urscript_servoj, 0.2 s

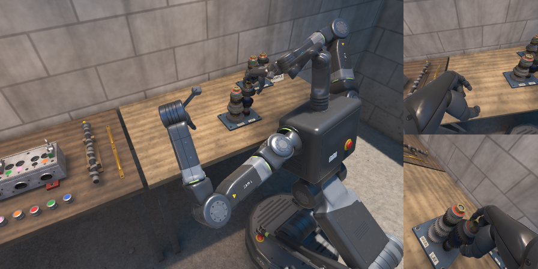R joints 149 29 -98 128 -102 73 -89, 433 -11 197, 23 6 -97, 94 24 24, 43, tips 15 7 124, 18 86 125, 6 44 74, -10 40 66, -21 40 59. L joints 129 99 -66 107 118 -93 30, 347 416 255, 0 -50 -86, -100 0 0, 27, tips 15 -18 124, 15 -76 125, 7 -43 74, -10 -40 66, -21 -39 59. Torso joints 135. Base. Camera -269 781 842, 61 -42 -67, -60 -80 -5
servoj([2.6092, 0.5106, -1.7171, 2.2386, -1.7722, 1.2771, -1.5478]) # right
rq_move(142) # right
set_thumb([0.015, 0.007, 0.124]) # right
set_index([0.018, 0.086, 0.125]) # right
set_middle([0.006, 0.044, 0.074]) # right
set_ring([-0.010, 0.040, 0.066]) # right
set_little([-0.021, 0.040, 0.059]) # right
servoj([2.2529, 1.7314, -1.1474, 1.8702, 2.0646, -1.6305, 0.5254]) # left
rq_move(184) # left
set_thumb([0.015, -0.018, 0.124]) # left
set_index([0.015, -0.076, 0.125]) # left
set_middle([0.007, -0.043, 0.074]) # left
set_ring([-0.010, -0.040, 0.066]) # left
set_little([-0.021, -0.039, 0.059]) # left
set_torso([0.135])
set_base([0.000, 0.000, 0.0000])

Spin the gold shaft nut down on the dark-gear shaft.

servoj([2.6144, 0.5870, -1.7193, 2.2813, -1.7677, 1.2833, -1.5774]) # right
rq_move(138) # right
set_thumb([0.015, 0.008, 0.124]) # right
set_index([0.015, 0.088, 0.125]) # right
set_little([-0.021, 0.039, 0.059]) # right
servoj([2.2535, 1.7314, -1.1462, 1.8722, 2.0649, -1.6312, 0.5281]) # left
set_middle([0.007, -0.043, 0.073]) # left
set_little([-0.022, -0.039, 0.059]) # left
set_base([0.000, 0.000, -0.0003])
